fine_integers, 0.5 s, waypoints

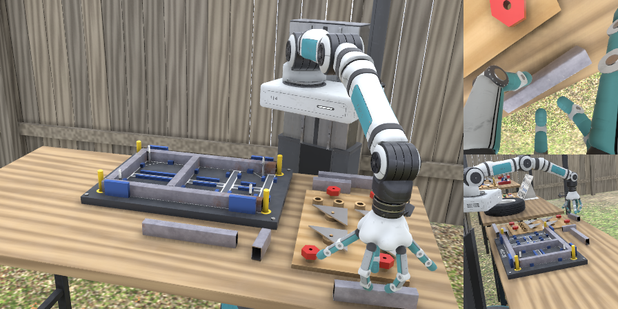R 617 482 41, 0 0 -100, 89 46 -1, 51, tips 0 -33 147, 113 -37 129, 19 27 146, -19 27 147, -113 -36 129. Base. Camera 1430 698 597, -76 -55 -35, -59 81 2
61664,48247,4069,-16333,-26822,103,5067,0,-3340,14691,11279,-3659,12926,1913,2718,14630,-1929,2722,14669,-11271,-3644,12936,0,0,0

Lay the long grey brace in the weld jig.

61510,48304,2762,-16334,-26818,101,4201,0,-2740,14691,11282,-3653,12944,1713,2318,14630,-1628,2322,14669,-11266,-3635,12944,-1,-1,0
